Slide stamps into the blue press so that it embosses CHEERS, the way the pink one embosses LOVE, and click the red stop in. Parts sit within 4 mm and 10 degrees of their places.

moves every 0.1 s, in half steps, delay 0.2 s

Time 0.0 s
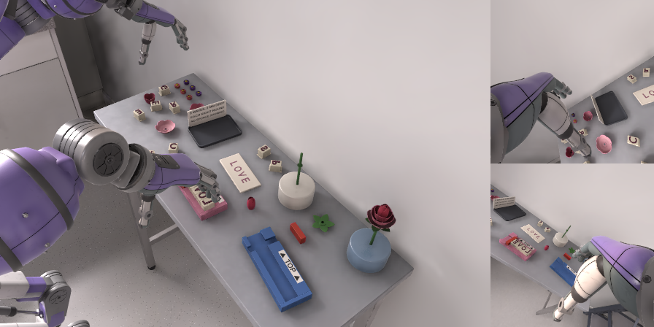C546 R472641362500600500579500561096t515488623i521606624m504606625r487607622e405600290 L450643483500600500421500439097t515512623i521394624m504394625r487393622e368625498

hold
L494500503500502500500
L484502510500504500500
L464502524500510500500
L445504538500518500500
L429506548500522500500
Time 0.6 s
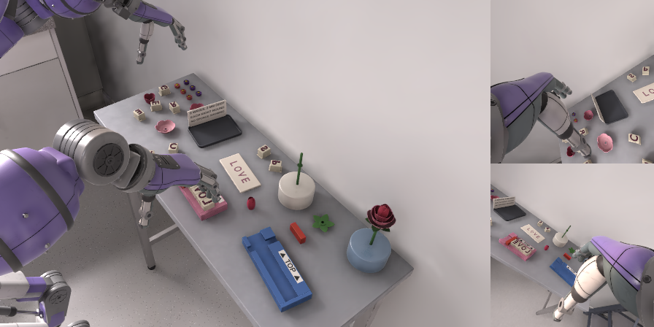C546 R472641362500600500579500561096t515488623i521606624m504606625r487607622e405600290 L447644485500600500419500442097t515512623i521394624m504394625r487393622e364626500

L423506550500524500500
L423506550499524501500
L422506552499526501500e405520520
L429506548500524500500
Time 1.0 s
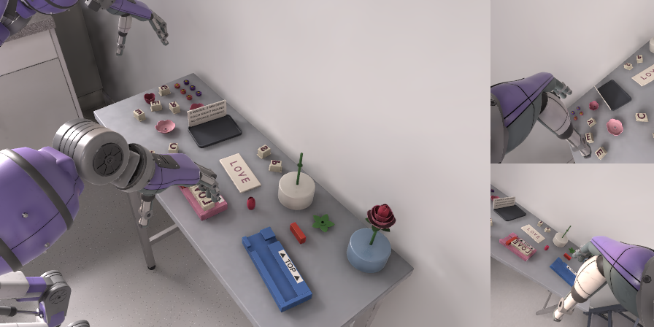C546 R472641362500600500579500561096t515488623i521606624m504606625r487607622e405600290 L433645493500600500411500455097t515512623i521394624m504394625r487393622e351630505

L437504542500520500500
L454504531499514501500
L474502517
L490500507500502500500
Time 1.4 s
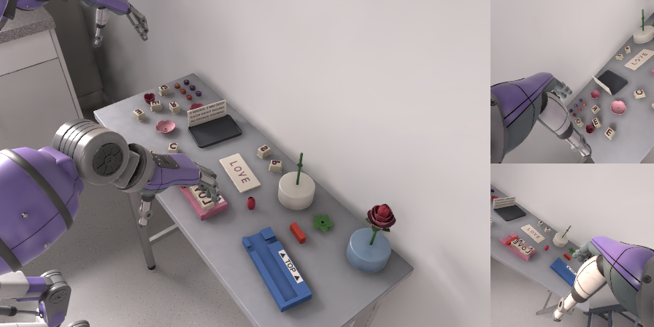C546 R472641362500600500579500561096t515488623i521606624m504606625r487607622e405600290 L418646503500600500404500470097t515512623i521394624m504394625r487393622e331635508

hold
hold
hold
B501497500
B504493500
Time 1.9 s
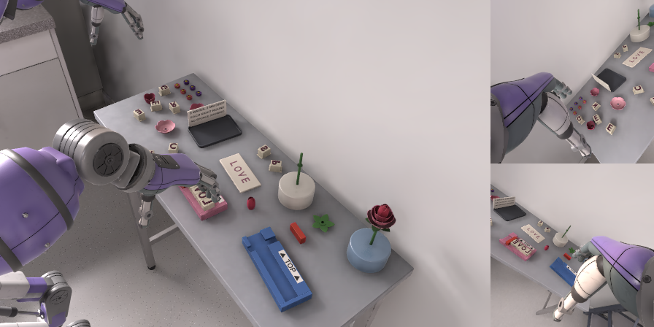C546 R472641362500600500579500561096t515488623i521606624m504606625r487607622e405600290 L417646504500600500404500471097t515512623i521394624m504394625r487393622e329635508

L501500499 B506488499
B509483499
B511479499
B513475499
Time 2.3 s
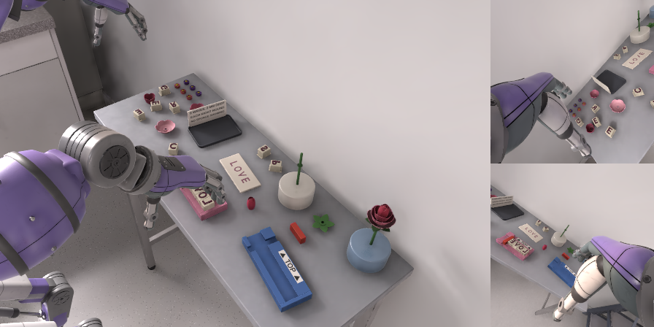C546 R475641361500600500579500561096t515488623i521606624m504606625r487607622e408600289 L420646502500600500404500471097t515512623i521394624m504394625r487393622e332635507

B514472498
B515468498
B517466498
B519463498
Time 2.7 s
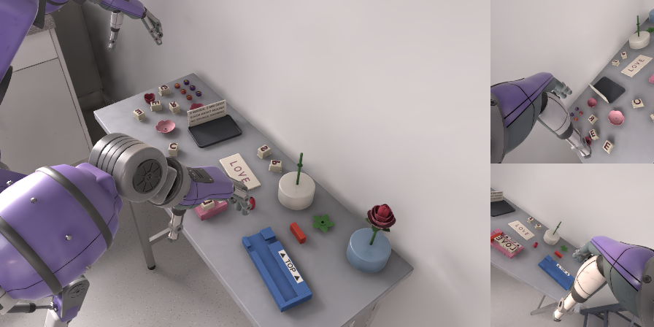C546 R488641354500600500580500560096t515488623i521606624m504606625r487607622e421600282 L433646496500600500404500472097t515512623i521394624m504394625r487393622e346635501

B519462498
B519461498
B520461498
B520462498
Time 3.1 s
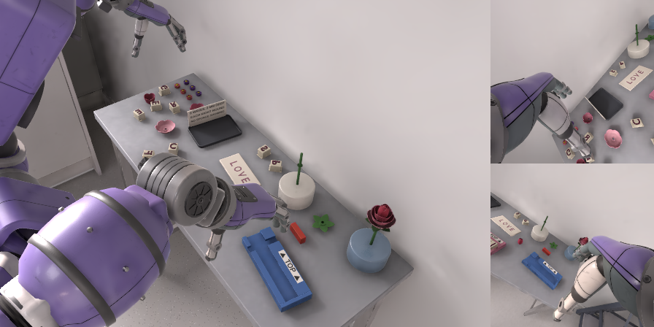C546 R504641345500600500580500560096t515488623i521606624m504606625r487607622e436600273 L450646488500600500404500472097t515512623i521394624m504394625r487393622e363635493

B519464498
B518464498
B517466499
B515470499
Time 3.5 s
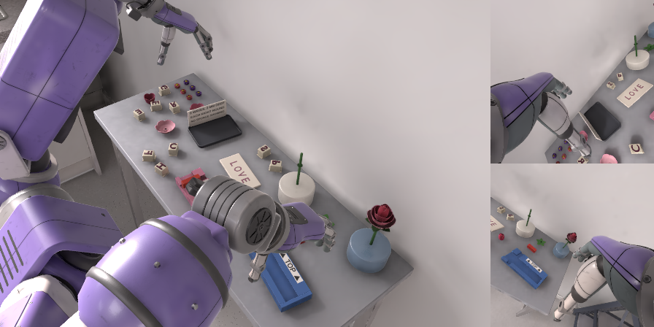C546 R518641338500600500580500560096t515488623i521606624m504606625r487607622e448600267 L465646480500600500404500473097t515512623i521394624m504394625r487393622e375635487

B514473499
B512476498
L499500501 B510480499
B508484499
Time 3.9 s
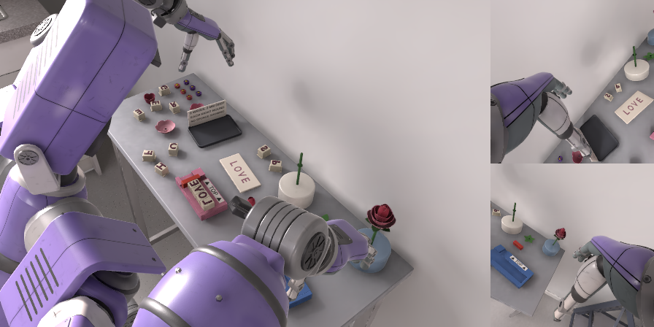C546 R530641331500600500581500559096t515488623i521606624m504606625r487607622e461600260 L478646474500600500404500473097t515512623i521394624m504394625r487393622e389635480

B505489499
B503494499
hold
hold
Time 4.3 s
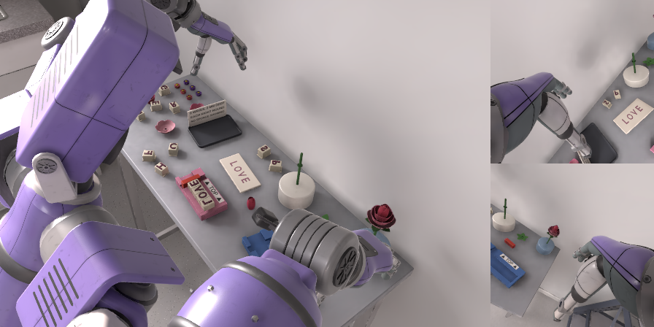C546 R536641327500600500581500559096t515488623i521606624m504606625r487607622e468600256 L485646470500600500404500474097t515512623i521394624m504394625r487393622e397635477

hold
hold
hold
Rm500499500
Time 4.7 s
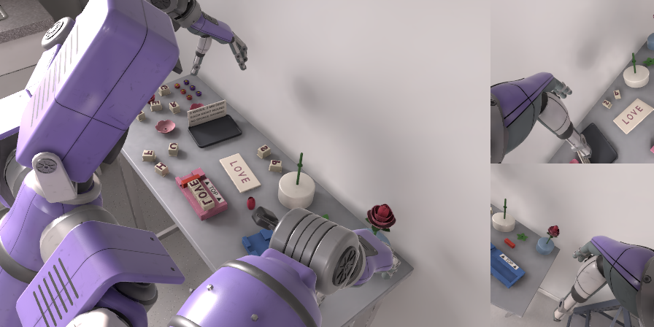C546 R536641327500600500581500559096t515488623i521606624m504606625r487607622e468600256 L484646470500600500404500474097t515512623i521394624m504394625r487393622e397635477

Ri498500500m500488501r500494501
Ri496500500m500457488r500467498
Ri495500500m502443464r502439474
Rm502458455r502446453
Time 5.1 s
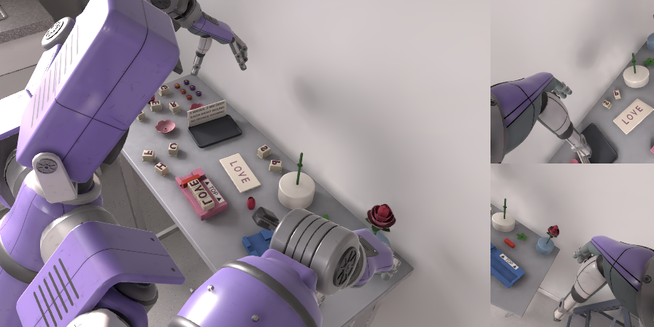C546 R536641327500600500581500559096t515488623i520606624m504597626r487602622e468600256 L484646470500600500404500474097t515512623i521394624m504394625r487393622e397635477

Ri498500500m502482467r504473451
Rr501494474
Rm500498493
Rm500500496r500500496
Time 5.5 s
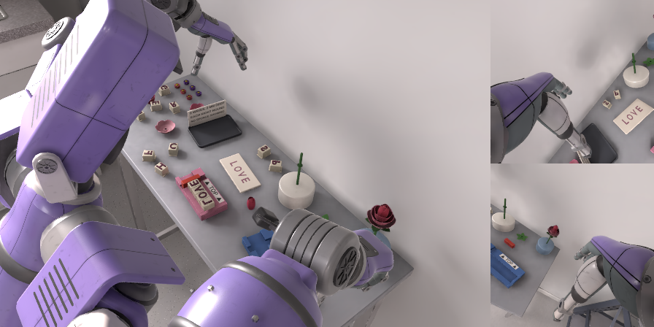C546 R536641327500600500581500559072t515488623i516605624m506544580r490540573e468600256 L484646470500600500404500474097t515512623i521394624m504394625r487393622e397635477

Rm500500497e509512494
Re524534485
Re540554478
Re547564479
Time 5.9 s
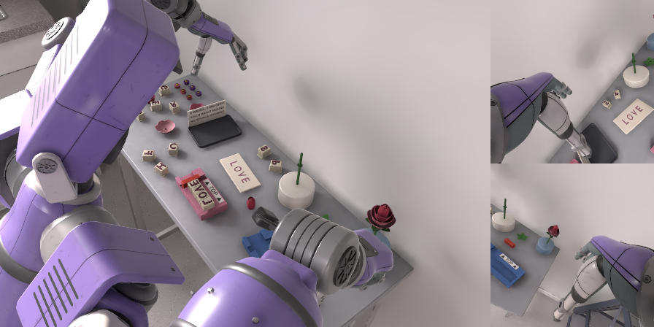C546 R536641327500600500581500559072t515488623i515606624m506543574r490540567e470603255 L484646470500600500404500474097t515512623i521394624m504394625r487393622e397635477

Re550564485
Re551566489
Re550560496
Re549558502
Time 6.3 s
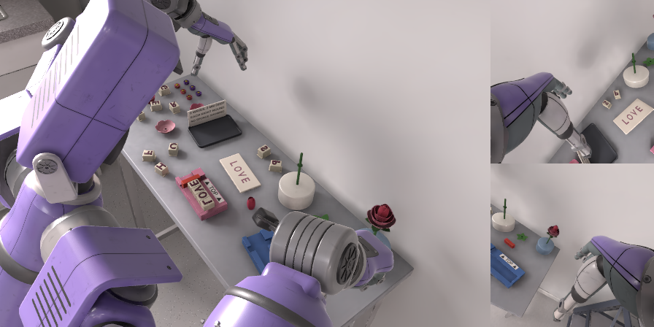C546 R536641327500600500581499559072t515488623i515606624m506543574r490540567e480617251 L484646470500600500404500474097t515512623i521394624m504394625r487393622e397635477

Re547556505
Re545552509
Re538544510
Re532536510
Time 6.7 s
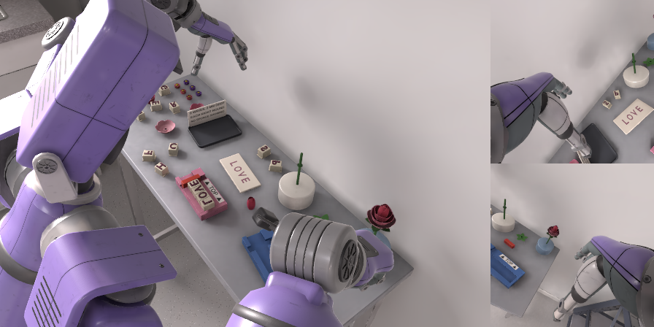C546 R536641327500600500581500559072t515488623i515606624m506543574r490540567e490629252 L484646470500600500404500474097t515512623i521394624m504394625r487393622e397635477

Re527530510
Re521520510
Re520520509
Re515516507
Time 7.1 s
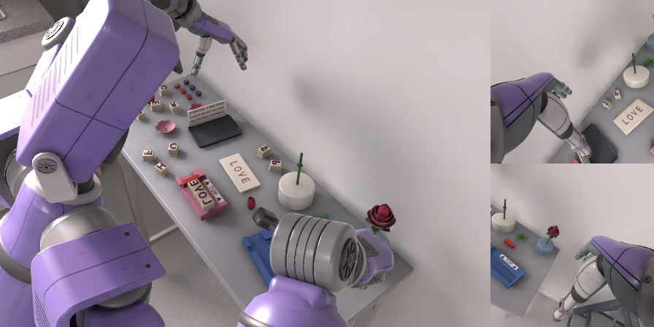C546 R536641327500600500581500559072t515488623i515606624m506543574r490540567e495635254 L484646470500600500404500474097t515512623i521394624m504394625r487393622e397635477

R499502501t500503501i500497501
R494506514500498500500t500509502i500492502
R487510530500496500500t500511501i500489501
R475520558500492500500t500512500i500488500
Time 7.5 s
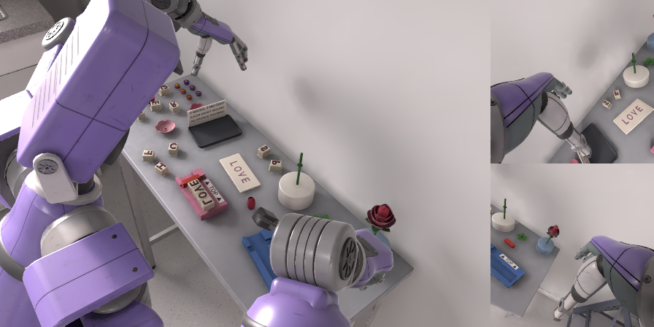C546 R536641328500600500581500559069t515489624i515604624m506543574r490540567e497637255 L484646470500600500404500474097t515512623i521394624m504394625r487393622e397635477

R465528582500488500500t500510500i500489500
R460534593500484500500t500511500i500488500e559504551
R455536600500482500500t500513500i500487500e563502558
R455534597501482501500t500511500i500489500e565498566 Le499496501
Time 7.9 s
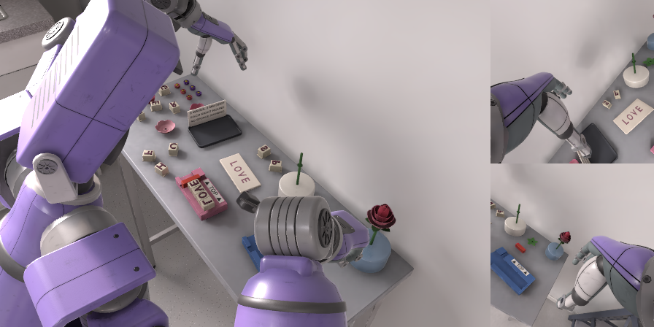C546 R530646341500600500576500564046t515504625i515588625m506543574r490540567e504638260 L484646470500600500404500474097t515512623i521394624m504394625r487393622e397635477

R454534599501482501500t500509500i500495500e569502578
R455534597500482500500t500502500i500497500e564502585
R455536597500482500500t500502500e560506595
R454534596501482501500t500503499i500494499r500500499
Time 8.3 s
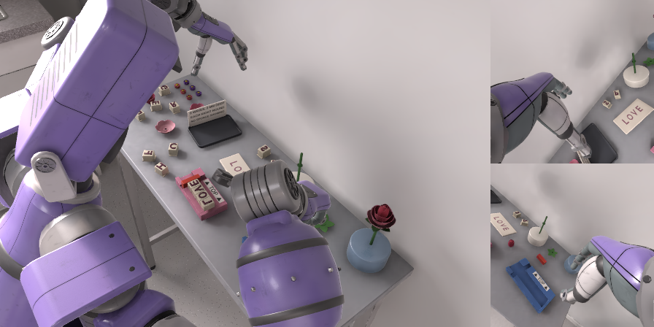C546 R520653361500600500568500574027t515517625i515576625m506543574r490540567e518638275 L484646470500600500404500473097t515512623i521394624m504394625r487393622e397635477

R454534593501484501500t501515497i501484497m500500497r500500497
R451534593501484499500t500505499i500496499m500501500r500500499
R450536594501482499500t499497501i499506501m500500501r500500501
R450534594500482500500m500500502e519502602
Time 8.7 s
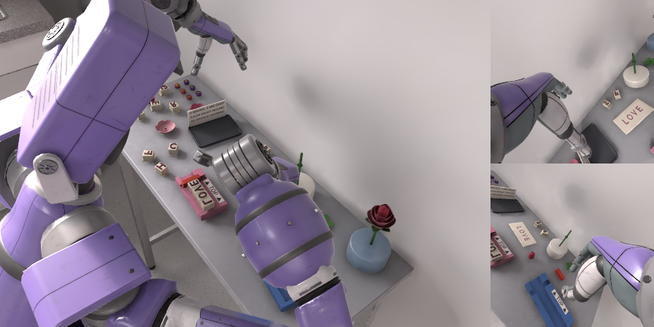C546 R510660381500600500558500582013t516526623i516565624m506543573r490540565e529640296 L484646470500600500404500474097t515512623i521394624m504394625r487393622e397635477

R450534592501482501500t500495501e508500599
R448534590503482500500t500498500e501510600
R446536590500482500500e496516602
R446534590500484500500
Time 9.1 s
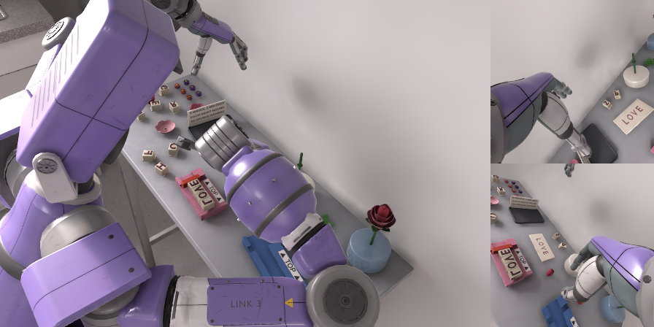C546 R498669403500600500545500589024t515520625i515574625m506543574r490540566e533642325 L484646470500600500404500474097t515512623i521394624m504394625r487393622e397635477

R443534590503484500500
R440536587503482500500
R438536586501482501500
R437534584500482500500e464514586
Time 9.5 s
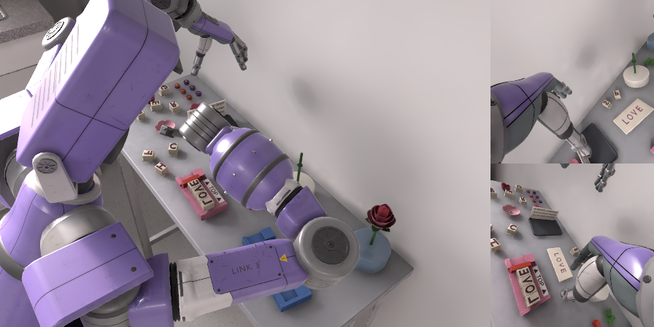C546 R487675420500600500535500594024t515519624i515574625m506543574r490540566e530644341 L484646470500600500404500474097t515512623i521394624m504394625r487393622e397635477

R436534583503482500500e461512577
R434534584503482500500e456514577
R436534583501484501500e450518575
R436534583500484500500e446514573
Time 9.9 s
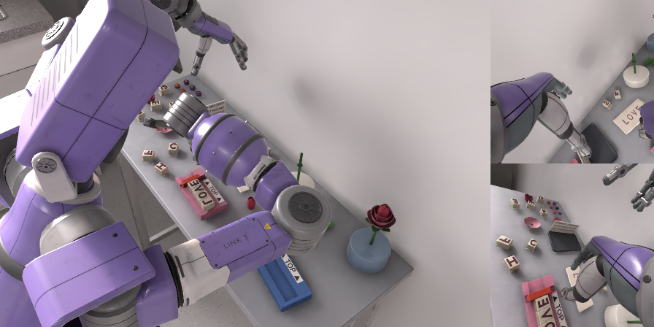C546 R471684440500600500521500598024t515519624i515574625m506543574r490540566e520648364 L484646470500600500404500474097t515512623i521394624m504394625r487393622e397635477

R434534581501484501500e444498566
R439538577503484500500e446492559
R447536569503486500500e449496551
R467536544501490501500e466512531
